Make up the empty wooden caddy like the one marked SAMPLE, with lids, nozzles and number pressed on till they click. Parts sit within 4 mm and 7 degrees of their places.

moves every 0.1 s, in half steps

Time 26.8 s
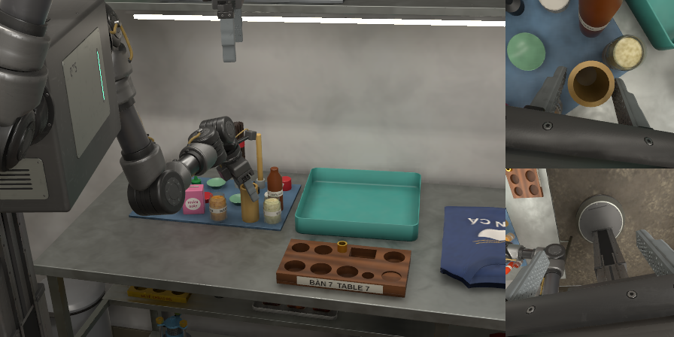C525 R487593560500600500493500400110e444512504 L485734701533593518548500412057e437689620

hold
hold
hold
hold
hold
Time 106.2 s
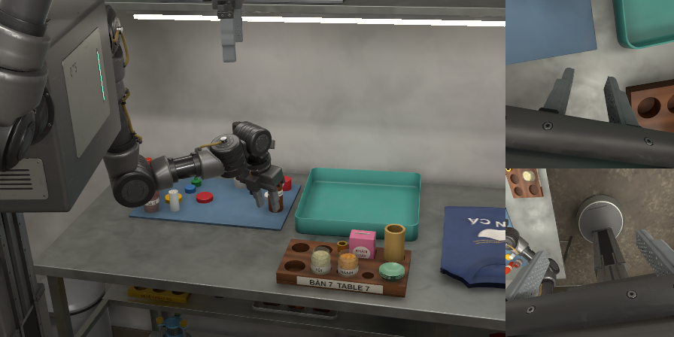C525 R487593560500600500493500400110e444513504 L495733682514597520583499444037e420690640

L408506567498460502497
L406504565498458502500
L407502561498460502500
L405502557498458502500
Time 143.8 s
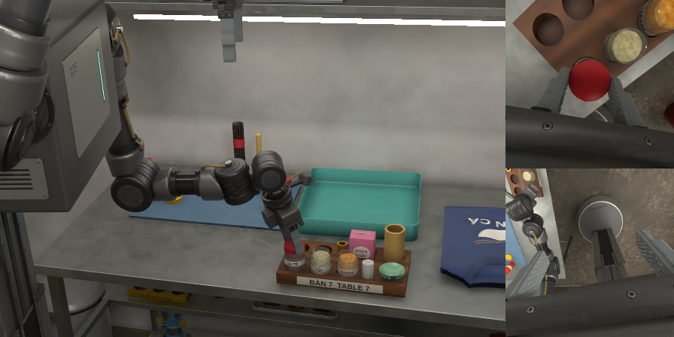C525 R487593560500600500493500400110e444512504 L513734631525596511540500408049e423691635

L498510498
L498512498
hold
L500502500500500500511
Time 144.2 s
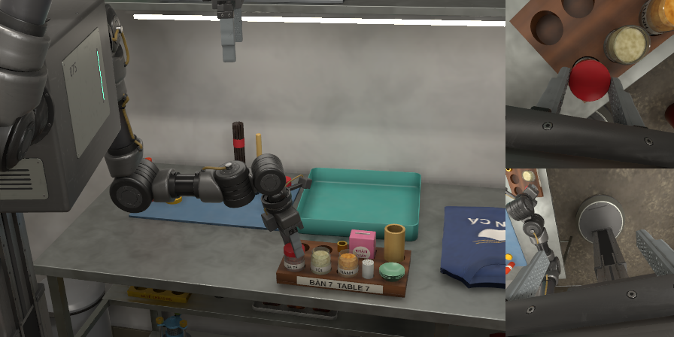C525 R487593560500600500493500400110e444512505 L512736631525596511540500408049e423691634

hold
hold
hold
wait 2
L500490500
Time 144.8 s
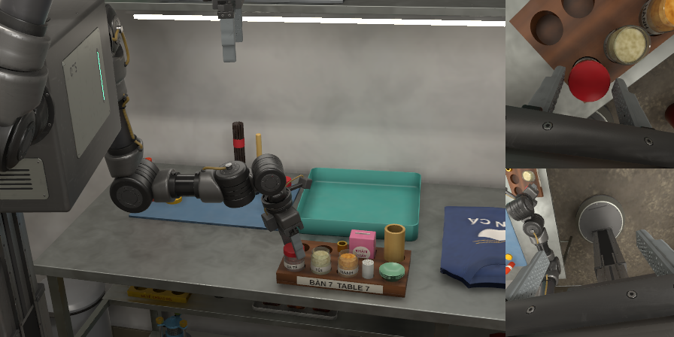C525 R487593560500600500493500400110e444512504 L512736631524596511540500408060e423691634

L500474500
L499464506500498498500
L492466517502496498500
L483476535502492500483
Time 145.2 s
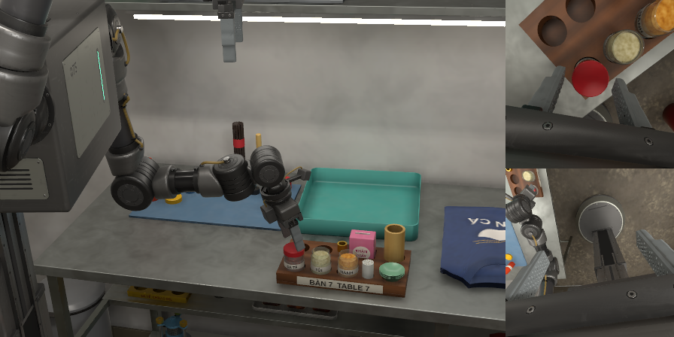C525 R487593560500600500493500400110e444512504 L512730632525596511541500409060e423691637

L473484556500488500500
L462492578498484500500
L454498593498480500500
L450502604500478502500
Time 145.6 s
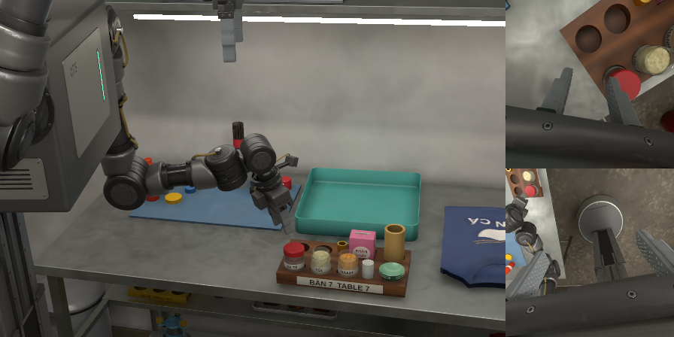C525 R487593560500600500493500400110e444512504 L505728646524596513550499413043e417691638

L446504608499474504500
L444506609499472504500
L442508607497472505500
L440510605497470505500
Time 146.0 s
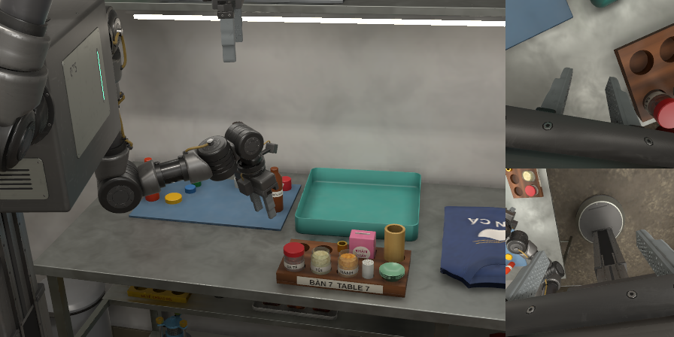C525 R487593560500600500493500400110e444512504 L494729668519597515565499424043e413691635

L439510603497470506500
L438510603497468506500
L436512604495468505500
L434514604495468505500
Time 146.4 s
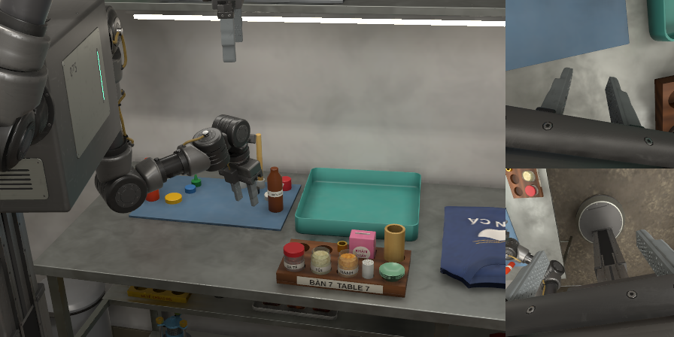C525 R487593560500600500493500400110e444512504 L482731688512598515579499439043e415691635

L433516602495468505500
L433514600495470505500
L430516596493472505500
L430516596493474505500
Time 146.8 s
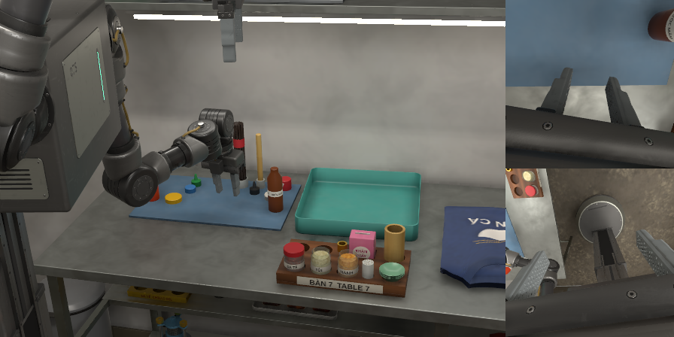C525 R487593560500600500493500400110e444512504 L469735708507599512590499456043e419690640

L428518597493476505500
L430518596494478503500
L428518595494480503500
L430518592494484503500
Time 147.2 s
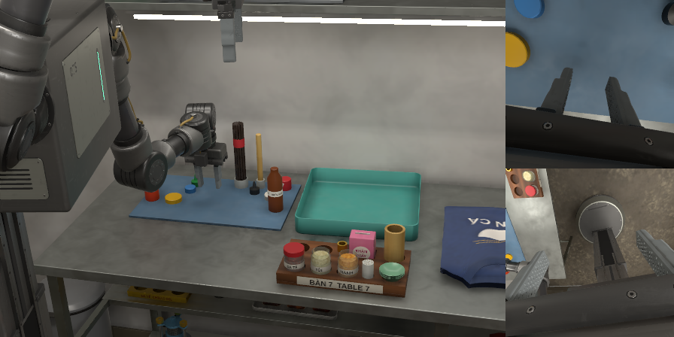C525 R487593560500600500493500400110e444512504 L455738726503600507596499471043e424687651

L431516588494486503500
L440516579494490503500
L450514565494492503500
L462514548494494503500
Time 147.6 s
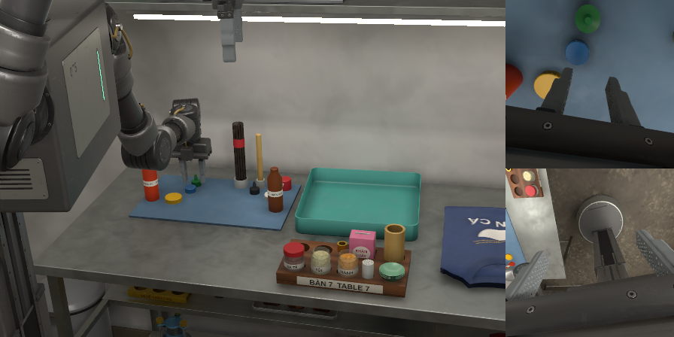C525 R487593560500600500493500400110e444512504 L443742742501600503598499478043e426681666

L476514528494496503500
L488512514
hold
hold
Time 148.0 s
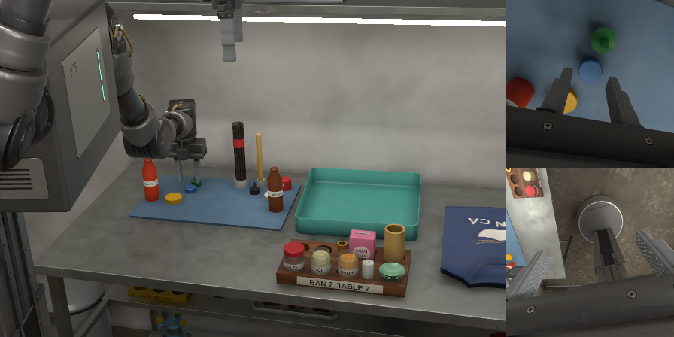C525 R487593560500600500493500400110e444512504 L439744746500600500598500480043e426677671

hold
hold
L500508500
L500518500
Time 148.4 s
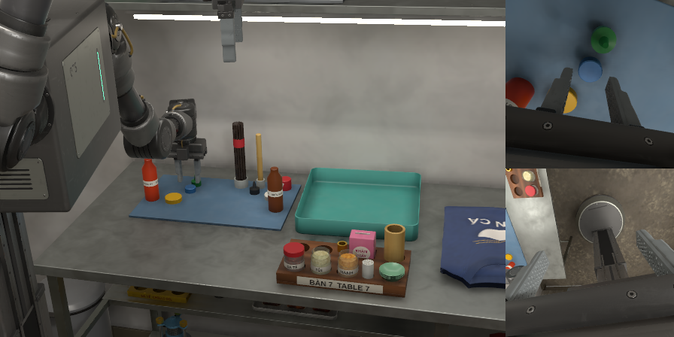C525 R487593560500600500493500400110e444512504 L439745746500600500598500480043e426677671

L500530500
L500534500
L500528500
L500516500
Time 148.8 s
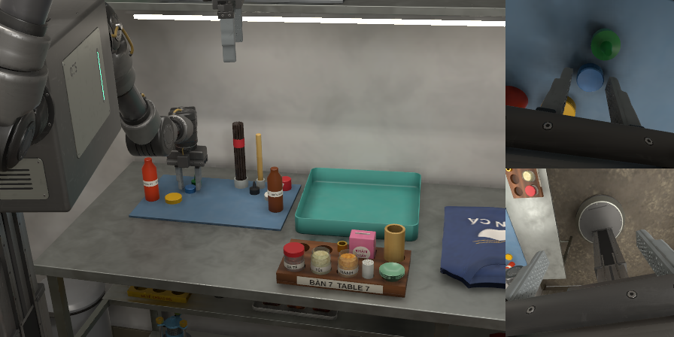C525 R487593560500600500493500400110e444512504 L440751746500600500598500480043e428676672

L500506500
hold
hold
L500500500500500500482
hold
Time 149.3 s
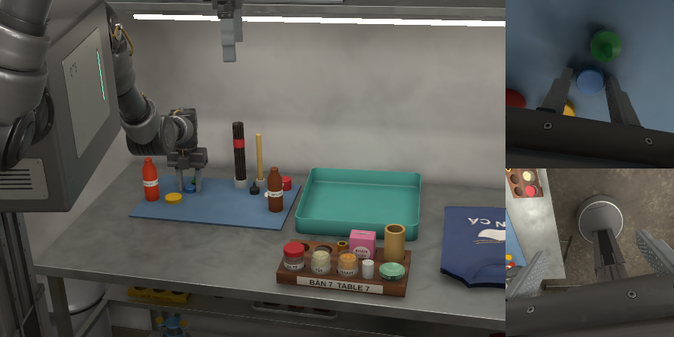C525 R487593560500600500493500400110e444512504 L440752746500600500598500480043e428676673

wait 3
L498500498500500500492
hold
hold
L500500500
hold
hold
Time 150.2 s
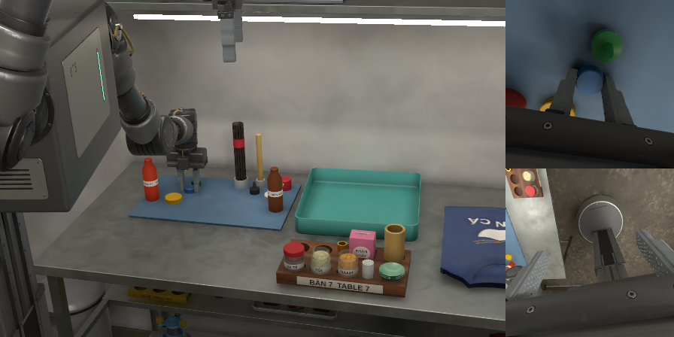C525 R487593560500600500493500400110e444512504 L439752746500600500598500480032e428676673

L504484497502502498490
L509468493
L521458479504506499500
L535460463506508499500
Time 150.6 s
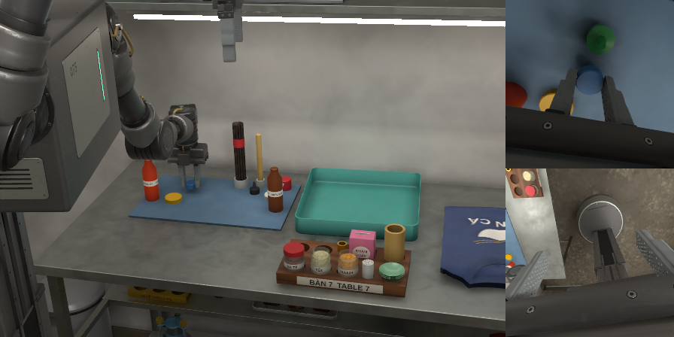C525 R487593560500600500493500400110e444512505 L441747745501600502598500478032e427679669

L553466444506512499500
L566472434506514497500
L575478425504516497500
L580482420504518497500
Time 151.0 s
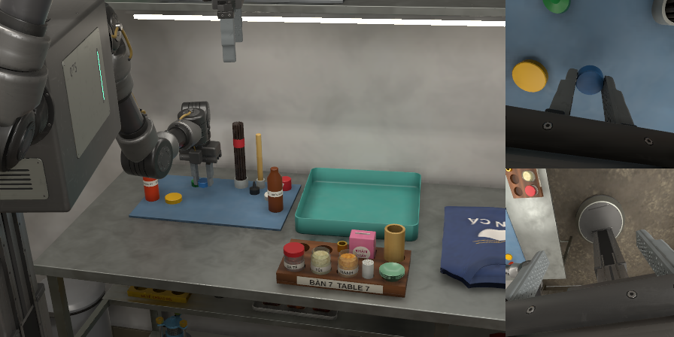C525 R487593560500600500493500400110e444512505 L453741733502600506595500469032e427685657

L582484418502520500500
L582486420502522500500
L582488418502524498500
L584490418502526498500
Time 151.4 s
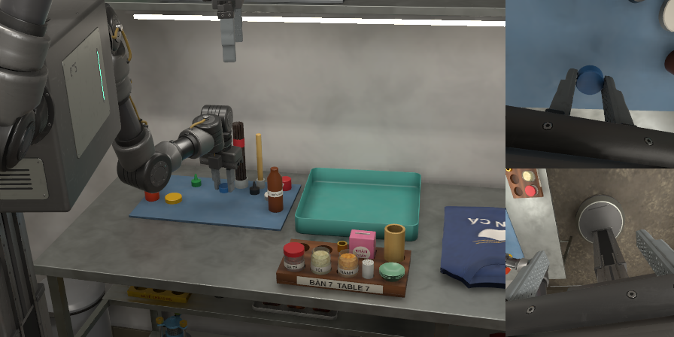C525 R487593560500600500493500400110e444512505 L469738717503600508590500456032e426688648

L584490418502528498500
L584488422502530498500
L584488422502532498500
L586488422502536498500
